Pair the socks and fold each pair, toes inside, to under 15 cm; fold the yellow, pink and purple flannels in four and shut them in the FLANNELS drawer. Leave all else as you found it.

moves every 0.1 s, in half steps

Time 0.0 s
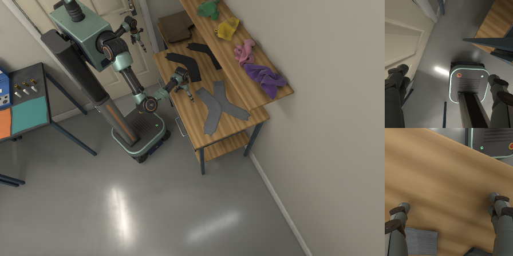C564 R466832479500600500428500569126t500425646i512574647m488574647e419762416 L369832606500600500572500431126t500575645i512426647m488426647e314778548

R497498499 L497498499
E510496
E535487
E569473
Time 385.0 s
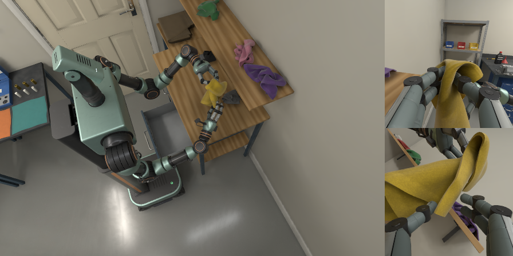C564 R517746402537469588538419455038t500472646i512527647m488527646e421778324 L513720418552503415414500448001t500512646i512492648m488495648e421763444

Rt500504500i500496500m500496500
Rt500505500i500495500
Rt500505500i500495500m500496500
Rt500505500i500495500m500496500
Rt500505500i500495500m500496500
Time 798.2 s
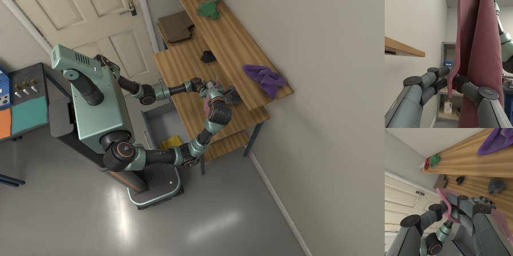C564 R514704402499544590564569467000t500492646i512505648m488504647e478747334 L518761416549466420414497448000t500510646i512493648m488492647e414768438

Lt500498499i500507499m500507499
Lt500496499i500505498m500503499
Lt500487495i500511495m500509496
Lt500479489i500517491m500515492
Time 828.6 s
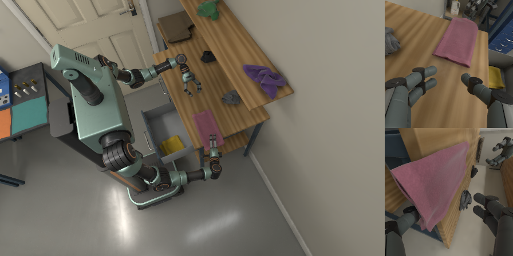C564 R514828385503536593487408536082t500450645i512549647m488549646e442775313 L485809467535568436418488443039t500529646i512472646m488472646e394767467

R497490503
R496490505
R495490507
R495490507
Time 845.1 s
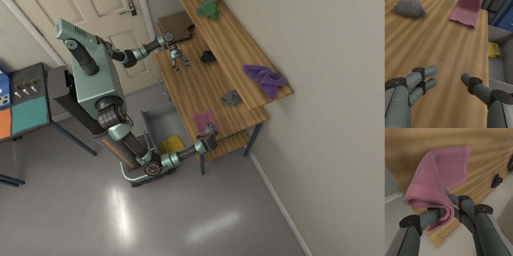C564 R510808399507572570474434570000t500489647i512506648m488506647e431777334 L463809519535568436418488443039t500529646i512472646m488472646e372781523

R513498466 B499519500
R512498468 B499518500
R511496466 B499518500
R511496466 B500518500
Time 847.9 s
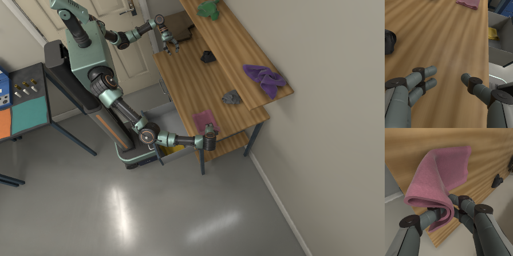C564 R510809399507572569474434571000t500489647i512506648m488506647e427760371 L445809563535568436418488443039t500529646i512472646m488472646e353781567

R507498481 B499511500
R505498481 B499511500
R503496482 B500510500
R504496482 B500509500
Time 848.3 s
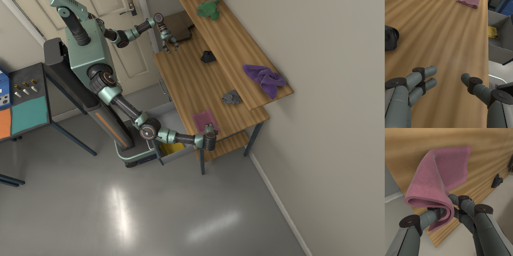C564 R510808399507572569474434571000t500489647i512506648m488506647e428758376 L443809567535568436418488443039t500529646i512472646m488472646e352781571

R506498483 B500509500
R505498487 B500509500
R503496486 B500508500
R500496487 B499507500
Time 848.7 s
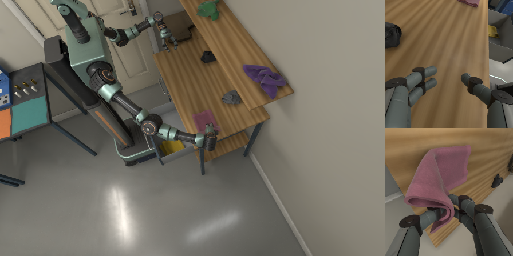C564 R510808399507572569474435571000t500489647i512506648m488506647e430755381 L442809571535568436418488443039t500529646i512472646m488472646e350781575

R500498487 B499507500
R500498487 B500507500
R502496490 B500506500
R503498493 B500505500
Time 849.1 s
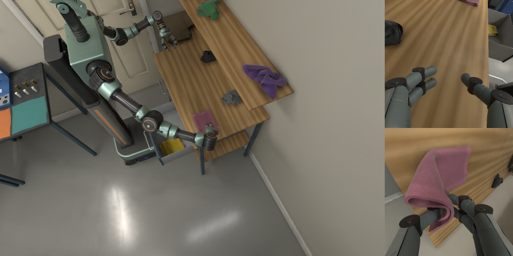C564 R510809399507572569474434571000t500489647i512506648m488506647e431753384 L441809573535568436418488443039t500529646i512472646m488472646e349781577

R503498493 B500504500
R498498493 B500504500
R498496493 B500504500
R498496495
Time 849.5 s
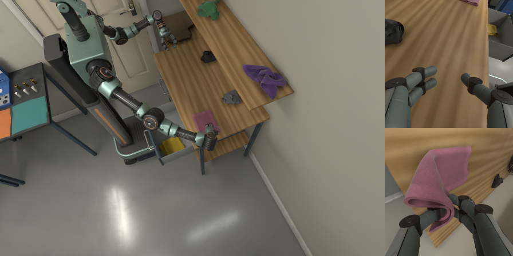C564 R510809399507572569474434571000t500489647i512506648m488506647e433750387 L441809575535568436418488443039t500529646i512472646m488472646e349781579

R499496497 B500502500
hold
R498498499
B500501500
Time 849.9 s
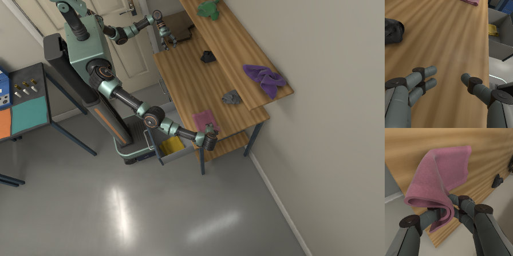C564 R510809399507572569474435571000t500489647i512506648m488506647e434749388 L440809575535568436418488443039t500529646i512472646m488472646e348781579

hold
hold
hold
hold
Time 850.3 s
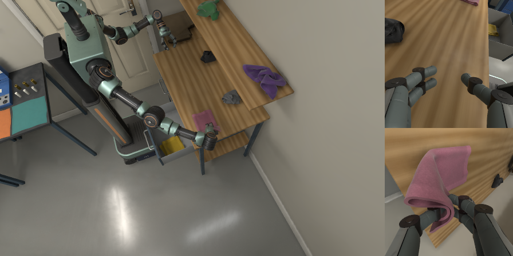C564 R510809399507572569474435571000t500489647i512506648m488506647e434749389 L440809575535568436418488443039t500529646i512472646m488472646e348781580

hold
R495496507493500497500
R492494516485500494500
R487494523481500493500
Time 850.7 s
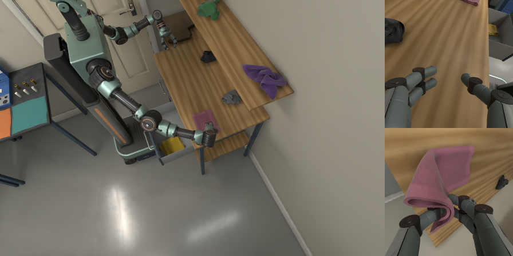C564 R509809401508577564472440575000t500489647i512506648m488505647e429754386 L440809575535568436418488443039t500529646i512472646m488472646e348781580

R488494526480500490500
R490494528478500490500
R490494528478500492500
R490494528478500492500
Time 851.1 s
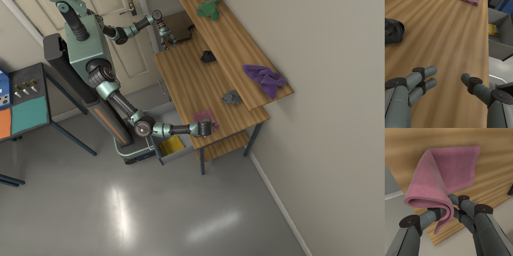C564 R508808406514585551469455584000t500489647i512506648m488505647e421759381 L440809575535568436418488443039t500529646i512472646m488472646e348781580

R490494526478500490500
R490494526478500490500
R489500524478500492500
R488504526478500492500
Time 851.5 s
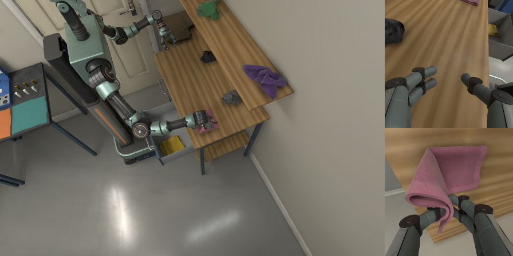C564 R506808411520591536467472590000t500489647i512506647m488505647e416763380 L440809575535568436418488443039t500529646i512472646m488472646e348781580

R488508526478500492500
R490506526478500492500
R488506526478500492500
R488506526478500492500
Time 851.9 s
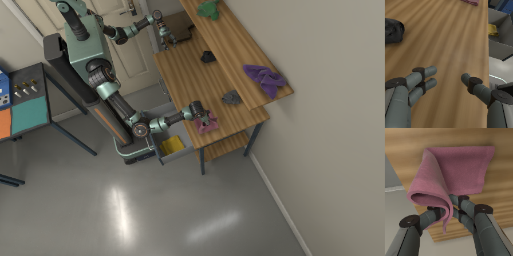C564 R504810416526594521465489593000t500489647i512505647m488505646e414768384 L440809575535568436418488443039t500529646i512472646m488472646e348781580

R489506524478500492500
R490508522478500492500
R490510522479500492500
R492510521479500492500
